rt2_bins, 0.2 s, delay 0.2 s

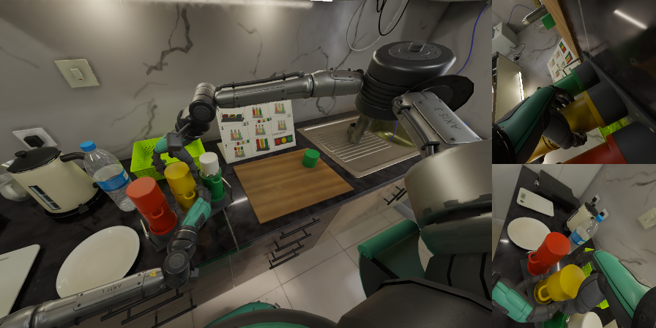R 465 10 228, 1 -1 -100, 55 84 0, 76, tips 15 1 124, 24 92 125, 6 92 125, -10 40 66, -21 39 59. L 460 10 101, 94 29 -18, -30 96 0, 61, tips 15 -9 124, 21 -85 125, 4 -85 125, -13 -86 122, -27 -84 109. Base. Head -23 40. Camera 94 -33 550, 68 -30 -67, -39 -92 1

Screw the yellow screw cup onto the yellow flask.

0 128 128 128 128 128 133 52 128 128 128 128 128 128 128 128 128 128 128 128 128 128 128 128 128 128 128 128 128 133 128 128 128 128 128 128 128 128 128 128 128 128 129 127 128 128 128 128 128 128
